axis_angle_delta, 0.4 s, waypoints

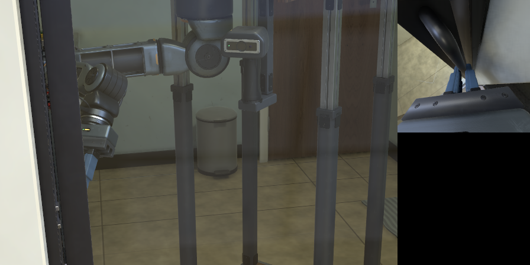R 897 110 1021, 66 20 -72, 30 -95 0, 14. Camera 1701 995 1518, -76 -56 -32, -58 81 -3

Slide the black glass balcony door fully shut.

position: 0.0 -0.1 0.0; rotation: 0.01 1.00 0.00 0.1; gripper: 0.0
